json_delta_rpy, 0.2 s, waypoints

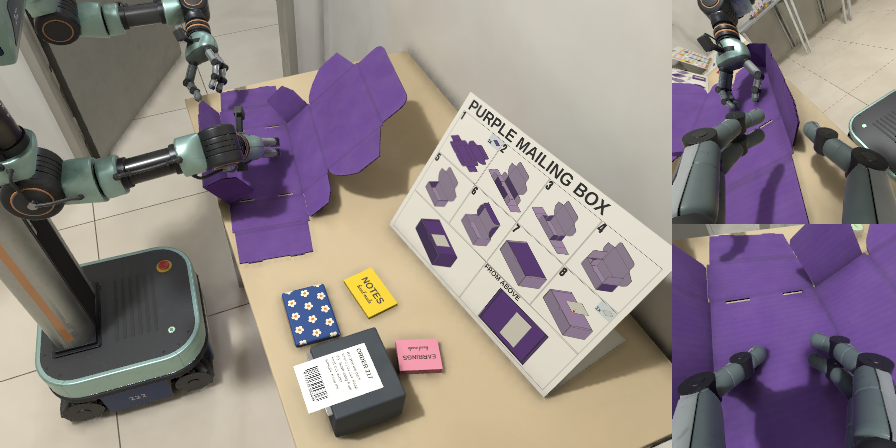R 471 -81 821, 33 66 -67, 93 -33 14, 44, tips 0 -28 144, 12 35 147, -12 33 146. L 395 113 865, -8 -91 -41, -78 32 -55, 40, tips 0 29 145, 12 -28 147, -12 -28 147. Base. Camera 384 -1003 1623, 18 62 -76, 96 -29 -1

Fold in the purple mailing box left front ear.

{"right": {"position": {"x": -2.5, "y": 1.0, "z": -9.5}, "rotation": {"roll": -0.4, "pitch": 0.7, "yaw": 0.1}, "grip": 0.42, "thumb": {"thumb_x": 0.0, "thumb_y": -7.7, "thumb_z": 1.7}, "index": {"index_x": 0.0, "index_y": -0.4, "index_z": 0.2}, "middle": {"middle_x": 0.0, "middle_y": 2.0, "middle_z": 0.9}}, "left": {"position": {"x": 1.7, "y": -27.1, "z": -18.4}, "rotation": {"roll": -1.1, "pitch": 7.8, "yaw": 3.4}, "thumb": {"thumb_x": 0.0, "thumb_y": 0.1, "thumb_z": 0.0}, "index": {"index_x": 0.0, "index_y": -0.3, "index_z": 0.1}, "middle": {"middle_x": 0.0, "middle_y": 0.3, "middle_z": 0.2}}, "base": {"forward": -0.1, "left": -0.1, "turn_left": 0.0}}
